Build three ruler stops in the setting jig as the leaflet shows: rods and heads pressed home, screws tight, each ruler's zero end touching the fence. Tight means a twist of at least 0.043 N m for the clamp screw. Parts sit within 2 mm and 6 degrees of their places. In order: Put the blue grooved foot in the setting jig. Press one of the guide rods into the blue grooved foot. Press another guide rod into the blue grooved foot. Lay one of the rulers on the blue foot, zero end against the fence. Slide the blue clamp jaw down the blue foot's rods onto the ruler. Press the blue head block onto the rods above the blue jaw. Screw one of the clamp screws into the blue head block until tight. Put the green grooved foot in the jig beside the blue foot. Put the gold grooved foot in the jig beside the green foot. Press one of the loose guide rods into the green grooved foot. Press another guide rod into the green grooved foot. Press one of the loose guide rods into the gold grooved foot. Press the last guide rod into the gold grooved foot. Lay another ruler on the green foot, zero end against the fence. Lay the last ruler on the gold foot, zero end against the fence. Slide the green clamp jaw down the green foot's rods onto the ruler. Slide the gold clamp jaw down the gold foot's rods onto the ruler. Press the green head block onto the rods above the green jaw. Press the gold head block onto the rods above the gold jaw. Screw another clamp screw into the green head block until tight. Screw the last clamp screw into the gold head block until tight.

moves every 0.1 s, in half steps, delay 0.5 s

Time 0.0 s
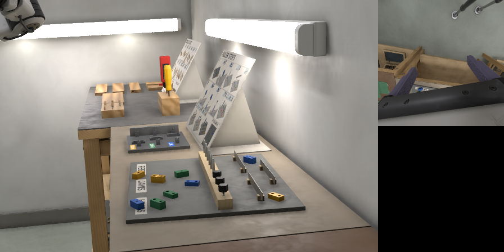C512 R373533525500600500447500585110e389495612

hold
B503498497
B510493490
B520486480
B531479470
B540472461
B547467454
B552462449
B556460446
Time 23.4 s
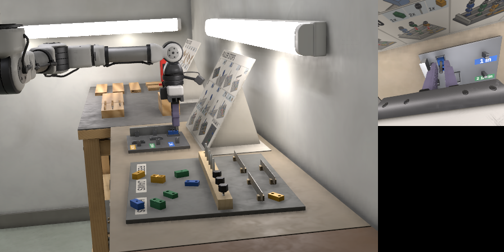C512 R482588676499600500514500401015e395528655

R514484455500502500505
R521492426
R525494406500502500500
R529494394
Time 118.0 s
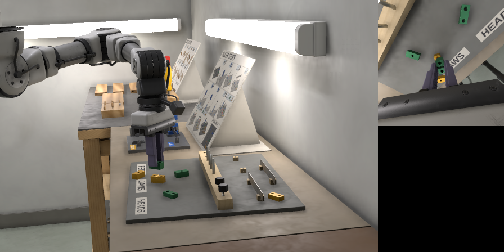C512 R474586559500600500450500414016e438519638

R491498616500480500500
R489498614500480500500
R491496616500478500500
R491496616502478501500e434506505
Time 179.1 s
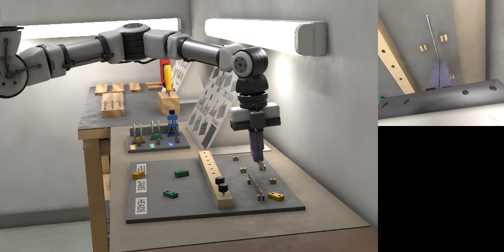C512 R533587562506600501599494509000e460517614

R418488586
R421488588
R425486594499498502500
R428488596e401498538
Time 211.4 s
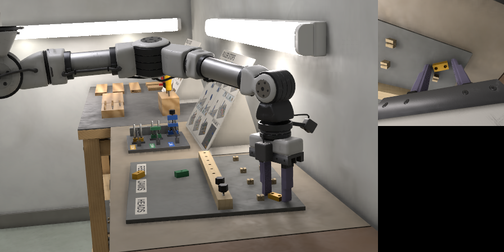C512 R539596520501600500561500421046e474525581

hold
hold
hold
R498490503
R493480510500498500500
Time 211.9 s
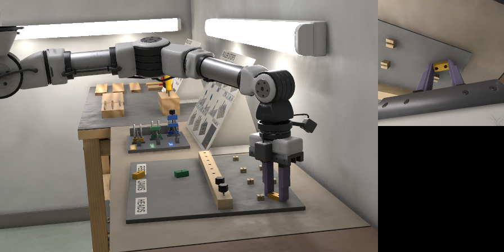C512 R539596520500600500561500421031e474525581

R480476530500492500500
R467480550500488500500
R453484572499484502500
R442484587500480503500e461484598
R438484596500478503500
R438486596500478503500
R438488596499478502500
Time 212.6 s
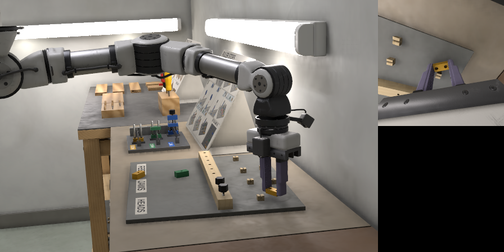C512 R538594523501600500562500422031e473523585

R438488596500478500500
R438486596502478501500
R436488595500480503500
R438488596500480503500
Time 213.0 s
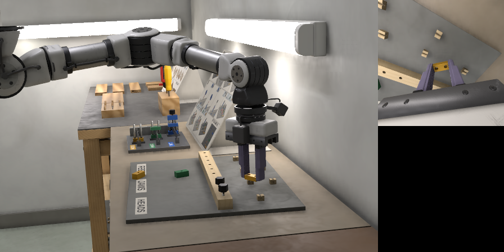C512 R527590539500600500572500431031e466519604

R438488596500478500500
R438486596500478500500
R438488596502478501500
R438488596500478503500
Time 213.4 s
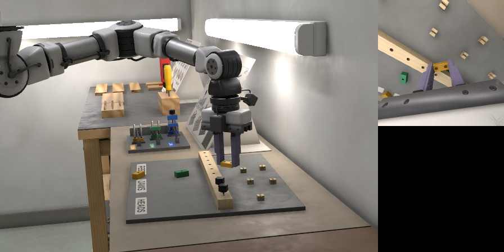C512 R515588558501600500582500442031e453515623

R438488596500478503500
R438488596500480500500e400494540
R439488594500480500500
R437488593500478500500
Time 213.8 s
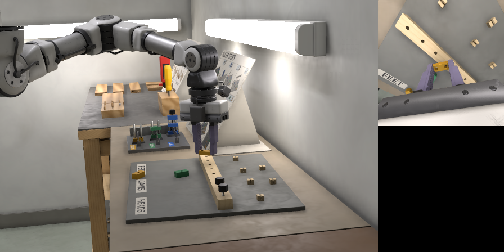C512 R503585578501600500589499455031e437510637

R436488595500478503500
R438488596502478501500
R438488596502480501500
R438488596500480500500
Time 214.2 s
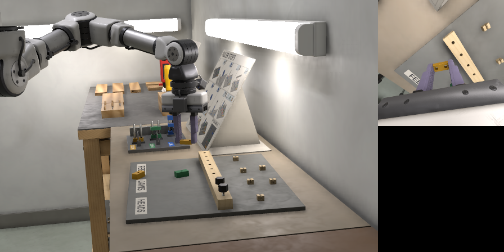C512 R490583597500600500595500469031e417507647

R438488596500478500500
R438490596500478500500
R439492594502478501500
R440494593502480501500e434504491
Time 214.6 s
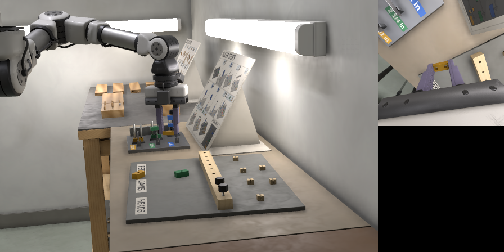C512 R478580617500600500599500484031e397506652

R445498586502480501500e442508491
R457506568500484500500
R470512547500490500500
R485510524500494500500
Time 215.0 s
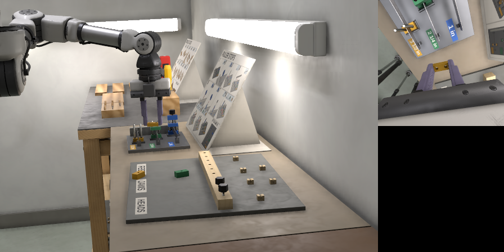C512 R466578636500600500600500499031e378504652

hold
R500500500
hold
hold
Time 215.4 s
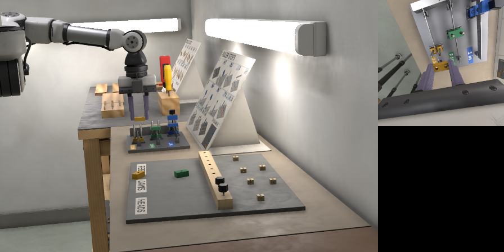C512 R455578653500600500599500512031e366506650

R500506500
R500514500
R500518500
R500516500
hold
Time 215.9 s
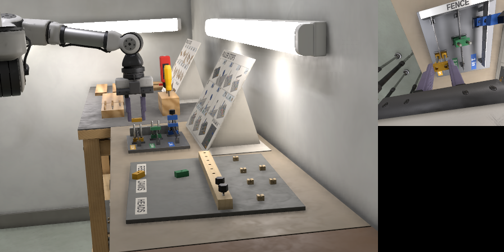C512 R453579656500600500599500515031e364506650

R500504500
hold
hold
R500512500
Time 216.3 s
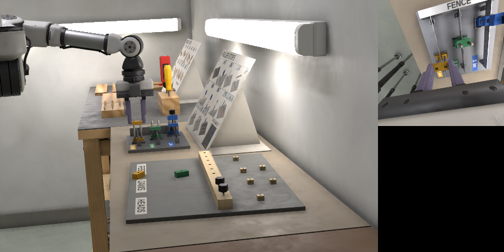C512 R453581657500600500599500515031e365507650

R501522498
R501530498
R501526498
R500516500
R500506500
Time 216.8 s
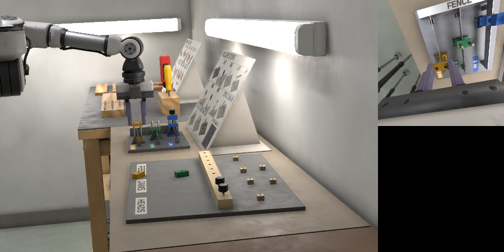C512 R453582657500600500599500515031e365508650

hold
hold
R500500500500502500510
R500500500500502500505
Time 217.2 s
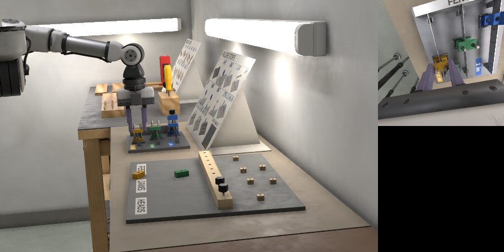C512 R453588656500600500599500515031e365510651

hold
hold
hold
hold
hold
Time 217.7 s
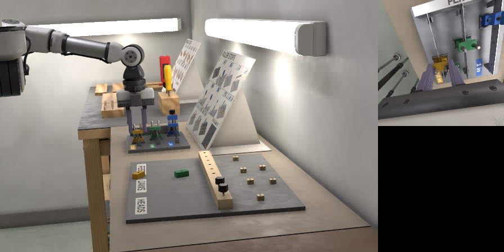C512 R453588656500600500599500514031e365511651

hold
R500478500
R500456500
R500450500
R503460492500502500500
R512478474500512500500
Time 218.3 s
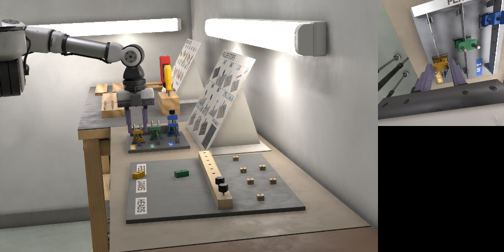C512 R453588656500600500599500514036e365511651

R522490451500522500494
R531500426500530500500
R536504412500536500500
R541508403500540500500
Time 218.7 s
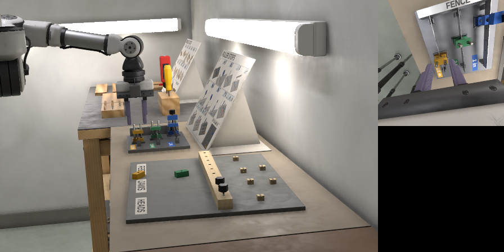C512 R453581656500600500599500514036e365507650

R541510403500540500500
R541510403500540500500e564512511
R541510403498540499500
R541510403498540499500
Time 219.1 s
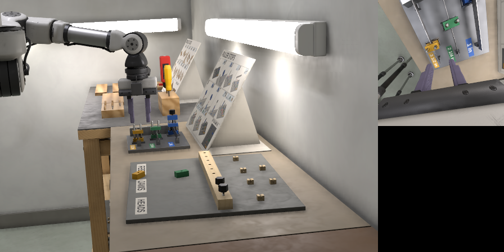C512 R458579645500600501600500498036e368505651

R541510403500540500500
R541510403500540500500
R541512403500540500500
R541512403500542500500
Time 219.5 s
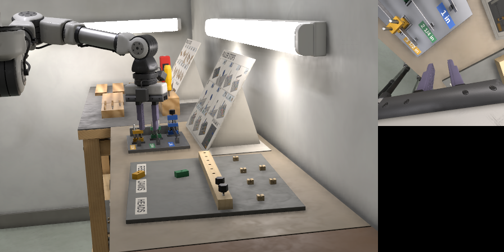C512 R466580625500600501595500470030e380506652

R541512403500542500500
R541512403497540500500
R541512403497538500500
R541514406498540499500
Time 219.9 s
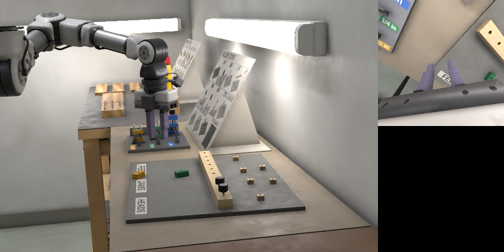C512 R474583606500600501583500445030e396507652

R537518410501538498500e590522460
R530522427500532500500
R522522451500522500500
R511514476498512499500
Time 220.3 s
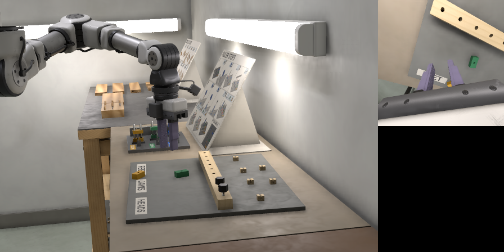C512 R482585586500600500564500423030e416509648

hold
hold
hold
hold
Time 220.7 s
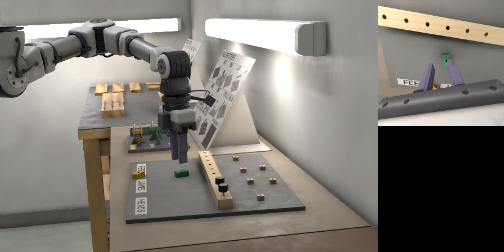C512 R488589569500600501543501410030e433513640

R500514500
R498528499
R498532499
R500526500
R500514500
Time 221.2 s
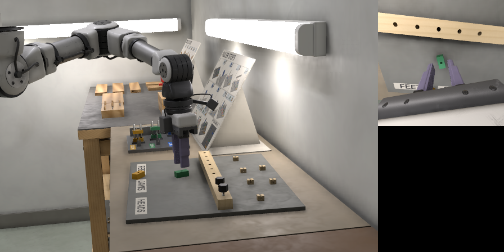C512 R489590567500600500541500409030e436514638

R500506500
hold
R500500500500500500470
hold
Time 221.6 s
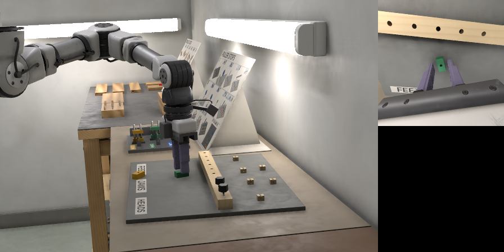C512 R489594567500600500541500409030e437516638

hold
hold
hold
hold
hold
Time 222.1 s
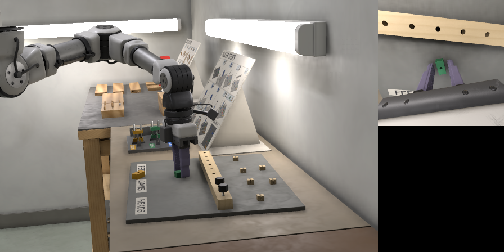C512 R489596567500600500541500409030e437517638

hold
R500488503
R498476506
R494472525500502500500
R488478546500504500500
R482480577500506500500
R476478595502508501500
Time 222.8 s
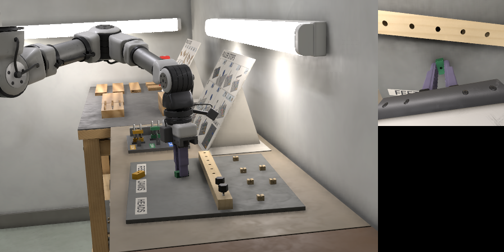C512 R489596567500600500541500409015e437517638

R473478605502508501500
R474480608500508500500
R474482611500508500500
R473482612500508500500
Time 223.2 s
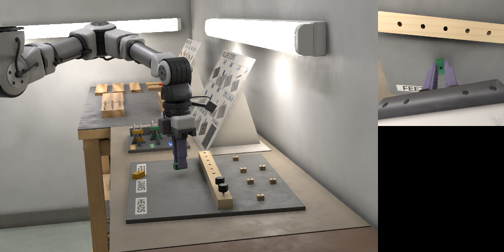C512 R488592572500600500539500408015e432515641

R473482612502510501500
R474482611502510501500e426502512
R474482611502508501500
R473482610500508500500
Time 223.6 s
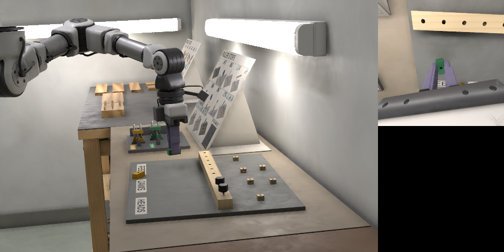C512 R483587592500600500534500406015e415512649

R473482610500508500500
R474482611500508500500
R474482611502508501500
R474484611502510501500
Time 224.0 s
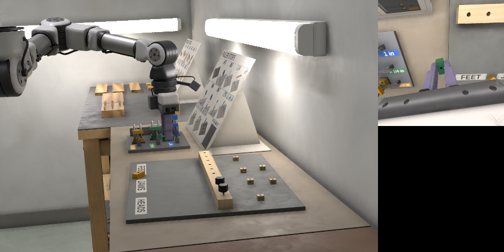C512 R478584615500600500528500404015e398511653

R474488608502510501500
R476492602500508500500
R480502580500506500500
R486508555
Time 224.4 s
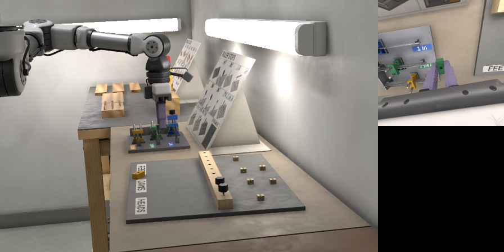C512 R473580637500600499523500403015e385512654

R494508528503502500500
hold
hold
hold
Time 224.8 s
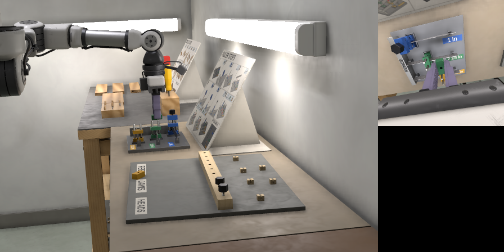C512 R468577659499600499516500401015e379512654

R501506498
R503512500
R503514500499502502500
R500510500
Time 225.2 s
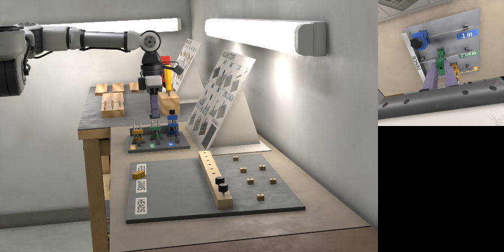C512 R466579666500600500514500401015e378513654

R498510499500500500500
R498510499
R500510500
hold
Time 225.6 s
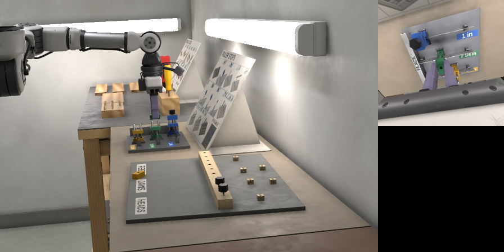C512 R467580666500600500514500401015e378514654

hold
R500506500
R500510500
R500514500
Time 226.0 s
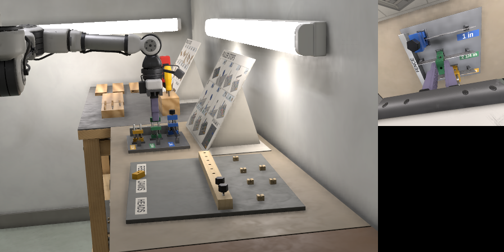C512 R467582666499600500514500401015e378515654

R500518500
R500522500
R500524500
hold
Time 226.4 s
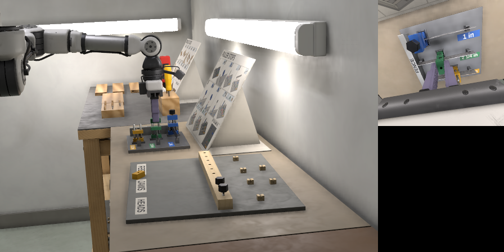C512 R467582666500600500514500401015e378515654

R500524500
hold
hold
R500518500
R500512500
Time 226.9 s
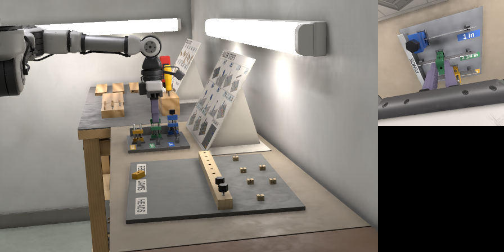C512 R467582666500600500514500401015e378515654

R500508500
R500502500500500500510
R500502500500500500505
hold
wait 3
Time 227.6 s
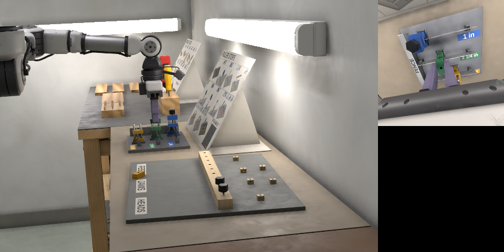C512 R467582666500600500514500401015e378515654

R500482500
R501466498
R500466487500496500500
R499482472500492500500
R498496443500486500500
